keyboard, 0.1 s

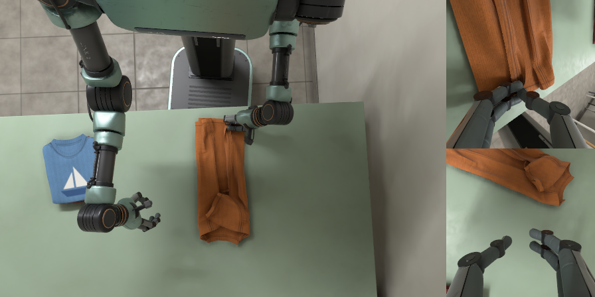R -215 1088 -122, 37 93 -3, 40 -19 -90, 28, tips 0 -23 146, 12 22 147, -12 22 147. L 29 1186 158, -56 83 -3, -81 -54 21, 0, tips 0 4 142, 12 -5 145, -12 -4 145. Base. Camera 1215, 1 100 6, 100 -1 0

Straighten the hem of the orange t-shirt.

L> d3 f1 l1
